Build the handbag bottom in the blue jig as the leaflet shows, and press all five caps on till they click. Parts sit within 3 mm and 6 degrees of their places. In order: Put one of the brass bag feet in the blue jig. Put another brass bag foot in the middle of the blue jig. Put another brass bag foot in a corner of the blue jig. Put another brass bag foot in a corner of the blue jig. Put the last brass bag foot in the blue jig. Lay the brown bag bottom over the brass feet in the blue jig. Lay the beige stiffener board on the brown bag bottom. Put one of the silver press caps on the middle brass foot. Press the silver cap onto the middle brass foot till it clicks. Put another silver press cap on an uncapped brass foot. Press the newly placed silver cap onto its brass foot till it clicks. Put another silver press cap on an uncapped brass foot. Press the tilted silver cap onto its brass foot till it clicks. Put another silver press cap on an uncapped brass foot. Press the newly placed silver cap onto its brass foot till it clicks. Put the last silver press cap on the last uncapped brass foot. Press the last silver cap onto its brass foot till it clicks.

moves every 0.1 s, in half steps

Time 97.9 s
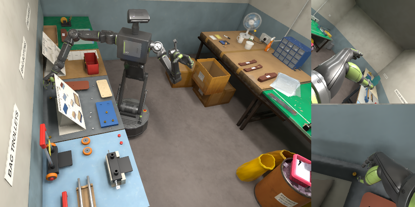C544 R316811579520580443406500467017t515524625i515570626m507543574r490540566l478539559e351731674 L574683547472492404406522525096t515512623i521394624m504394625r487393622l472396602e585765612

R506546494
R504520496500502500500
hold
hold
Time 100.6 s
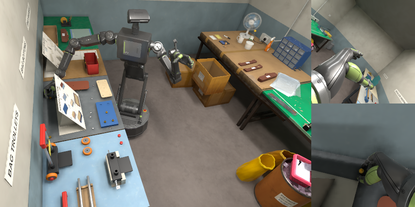C544 R318826569519580443405500468017t515524625i515570626m507543574r490540566l478539559e355744663 L574683547472492404406522525096t515512623i521394624m504394625r487393622l472396602e585765612

hold
R501498501t500506500i500493500
hold
Ri501493500
Rt500505500i501496500
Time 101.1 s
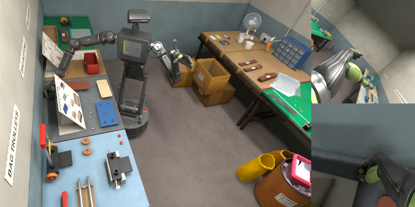C544 R318826569519580443405500468008t515530625i515563626m507543574r490540566l478539559e355744663 L574683547472492404406522525096t515512623i521394624m504394625r487393622l472396602e585765612

Rt500503499i501494498
Rt501509498i502489497m500500498r500500498l501500499
R501498501t501513496i502485495m500500497r500500497l501500497
Rt501514496m500500497
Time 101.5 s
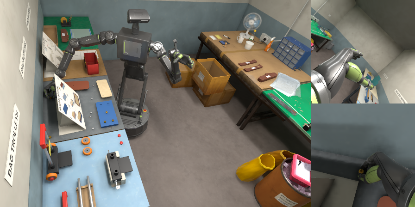C544 R318826569519580443405500468005t515531624i516559625m507543572r490540564l479540557e355745663 L574683547472492404406522525096t515512623i521394624m504394625r487393622l472396602e585765612

Rt501515495m500500497r500500497
R503498503t501513496m500500497r500500497l500500498e501508504
Rt501512496i502488496m500500497l500500498e502510507
Rt501511497i502489497m500500497r500500497l500501498
